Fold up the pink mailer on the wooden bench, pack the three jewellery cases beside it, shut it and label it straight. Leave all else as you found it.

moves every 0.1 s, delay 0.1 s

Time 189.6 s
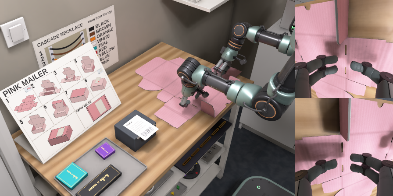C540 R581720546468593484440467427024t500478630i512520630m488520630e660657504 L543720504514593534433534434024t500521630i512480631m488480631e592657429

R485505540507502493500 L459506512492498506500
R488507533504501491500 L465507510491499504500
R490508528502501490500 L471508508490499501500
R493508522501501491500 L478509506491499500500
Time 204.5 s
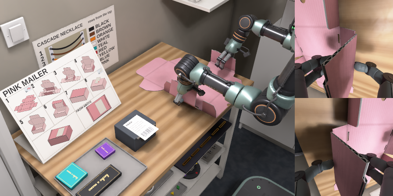C540 R585712551461591487443465426038t500472628i512528630m488528631e667658505 L539712500509592539431534436038t500528628i512473631m488472631e592658423

R498496496498499502500t500501501 L504496503502501498500
R506506505503501497500 L496506494498499503500
R510514510505502495500t500500501 L491513489495498505500t500500501
R511519511506502494500t500499501 L490518488493498506500t500501501
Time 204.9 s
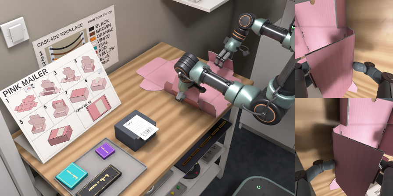C540 R584711550460590485443463426037t500474628i512528630m488528631e667658505 L540711501511591541432537437036t500526628i512473631m488472631e592658424

R510520510506502494500t500498502 L491519489493498506500
R508516509506501495500t500498501 L492516491495499505500t500502501
R508510507504501497500t500498501 L493511492496499503500
R507504506503501498500t500498501 L494504492497499502500t500502501
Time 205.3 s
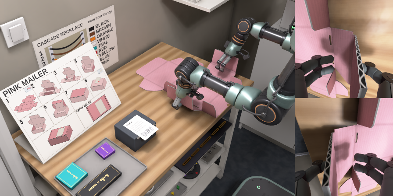C540 R588719554467594494439474425038t500473629i512528630m488528631e667658505 L536719497503594533431526432038t500527629i512473631m488472631e593658424

R507490507502501497500t500499500 L494489492497499501500t500501500
R507472507500501496500 L495472493496500500500
R506460510499500497500 L492461492498500499500
R505456514498499500500 L489457489502501496500
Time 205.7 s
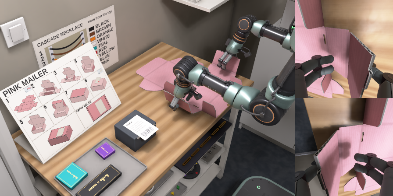C540 R591714558471596496437478426040t500471630i512528630m488528631e667658506 L533715494501596528431521430039t500529630i512473631m488472631e591658424

R495461519498499503500 L492456492506502493500
R481471523498499505500 L499456500508502490500
R469480526499499505500 L506464509509502488500
R462488526499499505500 L512475517510502488500
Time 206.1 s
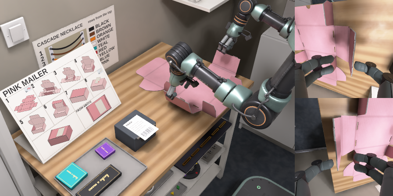C540 R586697567467594493439474425040t500471630i512528630m488528631e662654520 L531694492513592536433535434039t500529630i512473631m488472631e580656418

R458496520499499505500 L519487524511503488500
R458503512499499505500 L524495529512503488500
R461513498498499505500 L528499533512502489500
R468522484497499504500 L529501534512502490500
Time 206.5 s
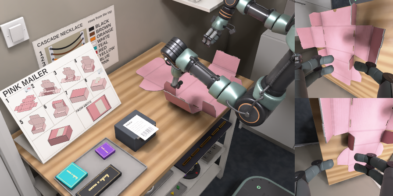C540 R570697575462592491442468425040t500471630i512528630m488528631e651649526 L538689502528583548438554443039t500529630i512473631m488472631e579656421

R477523479498500503500 L528503535511502490500
R486518483499500502500 L525506535509501492500
R494510490 L521516532506501495500
L518527528
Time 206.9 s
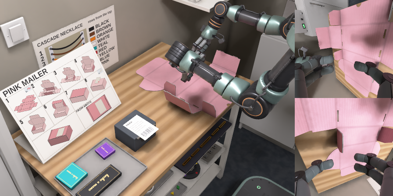C540 R559706568458590487444463426040t500471630i512528630m488528631e644646524 L550690518541570559446570454039t500529630i512473631m488472631e585656429

R501500499 L515536522501500499500
L512540515501499499500
L508534508501499500500
L504524502
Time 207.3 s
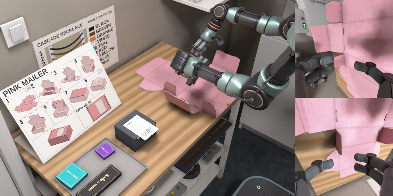C540 R558707568458590487444463426040t500471630i512528630m488528631e644646524 L557705528543567561448573457039t500529630i512473631m488472631e587654436

L502513500
hold
hold
hold
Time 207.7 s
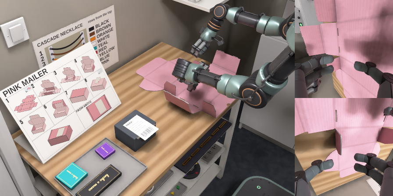C540 R558707567458590487444463426040t500471630i512528630m488528631e644646523 L558713529543566561448573457039t500529630i512473631m488472631e586653438

L500499499
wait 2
R501498499
hold
L501499499
